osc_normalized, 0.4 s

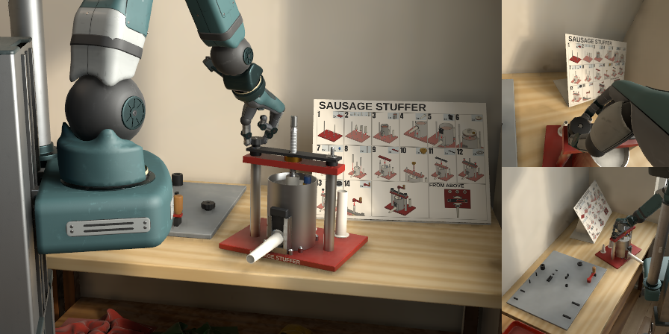R 365 361 1080, -13 35 -93, 94 34 0, 14, tips 15 26 124, 15 65 125, 6 44 63. Base. Camera 63 -1047 1391, 19 95 -25, 98 -20 1

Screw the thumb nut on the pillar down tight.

[0.000, 0.000, 0.000, 0.000, 0.000, 0.000, 0.60, -0.027, -0.229, 0.075, -0.032, 0.212, 0.081, 0.000, 0.000, 0.000, 0.000, 0.000, 0.000]
